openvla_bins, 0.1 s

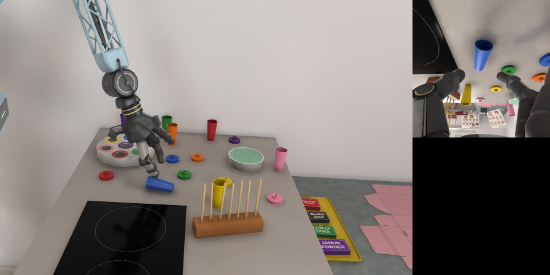R -156 84 1181, 34 87 37, 9 -42 90, 64, tips 0 -45 176, 30 125 157, 0 42 178, -30 125 157. Camera 687, 7 -90 -43

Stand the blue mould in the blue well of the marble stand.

123 129 130 125 137 126 107 128 128 128 128 128 128 128 128 128 128 128 128
